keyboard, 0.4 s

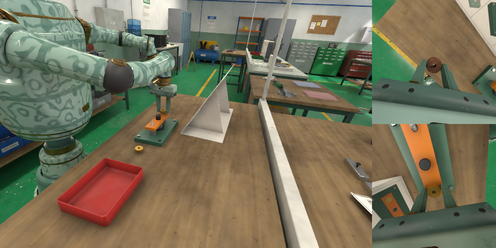R -84 339 793, 0 100 -1, -95 0 31, 33. L -127 281 1074, 33 94 10, 28 0 -96, 35. Base. Camera 425, 3 46 89, 100 -6 0

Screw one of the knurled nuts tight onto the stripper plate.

R> q48 j1 z10 L> x10
